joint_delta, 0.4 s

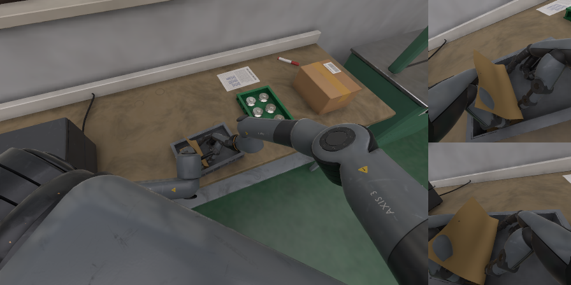R joints 76 -2 -121 45 -162 -25 -45, 433 211 846, -57 44 -69, 70 70 -12, 51, tips 17 0 124, 28 92 125, 6 43 74, -13 40 67. L joints -10 47 -51 117 -12 -78 127, 375 223 845, 13 -23 -96, -50 -85 14, 30, tips 16 -14 123, 26 -78 125, 6 -44 73, -13 -40 65. Torso joints 805. Camera 112 28 1544, 47 21 -86, 41 -91 0

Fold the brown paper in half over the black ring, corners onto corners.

R500500500500500500500501t500500499i500500500m500500500r500500499 L496507509524508485491501t500500500i500499500m500500501r500499502
